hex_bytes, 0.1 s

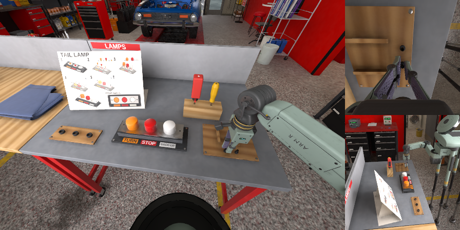R 228 470 283, 0 100 0, -14 0 -99, 8. Base. Head 8 45. Camera 509, 0 71 71, 100 0 0

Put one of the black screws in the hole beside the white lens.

8008007E3800800800FFD800800800800800
